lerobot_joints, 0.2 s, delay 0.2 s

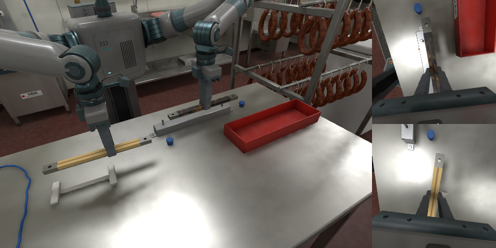R joints 121 41 -120 107 -71 76 -19, 585 -242 90, 0 0 -100, 97 -24 0, 23. L joints 114 32 -110 107 -72 78 -31, 574 139 89, 0 0 -100, 98 -17 0, 23. Torso joints 630. Base. Camera 1088 -313 506, -66 46 -60, 60 80 -4
{"right_j1.pos": 120.6, "right_j2.pos": 40.7, "right_j3.pos": -120.1, "right_j4.pos": 106.6, "right_j5.pos": -70.7, "right_j6.pos": 75.6, "right_j7.pos": -18.9, "right_grip.pos": 18, "left_j1.pos": 114.1, "left_j2.pos": 32.2, "left_j3.pos": -110.1, "left_j4.pos": 107.0, "left_j5.pos": -72.3, "left_j6.pos": 77.9, "left_j7.pos": -30.7, "left_grip.pos": 18, "t1.pos": 630.4, "forward.pos": 0.0, "left.pos": 0.0, "turn_left.pos": 0.0}

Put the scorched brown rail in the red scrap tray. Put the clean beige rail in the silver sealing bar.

{"right_j1.pos": 119.2, "right_j2.pos": 27.8, "right_j3.pos": -116.9, "right_j4.pos": 106.4, "right_j5.pos": -68.3, "right_j6.pos": 72.4, "right_j7.pos": -8.4, "right_grip.pos": 0, "left_j1.pos": 112.3, "left_j2.pos": 35.0, "left_j3.pos": -111.1, "left_j4.pos": 96.3, "left_j5.pos": -72.9, "left_j6.pos": 80.4, "left_j7.pos": -43.3, "left_grip.pos": 0, "t1.pos": 629.9, "forward.pos": 0.1, "left.pos": 0.0, "turn_left.pos": 0.0}
